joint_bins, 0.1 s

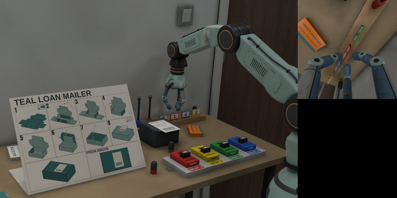R joints 26 47 58 5 66 -2, 562 -280 84, -1 0 -100, 90 -43 0, 26, tips 0 -21 147, 18 11 146, -18 10 146. Torso joints 205. Base. Camera -263 1409 702, 47 -83 -30, -86 -51 5

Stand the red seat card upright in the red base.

128 130 129 128 126 128 48 128 128 128 128 128 128 128 128 128 128 128 128 128
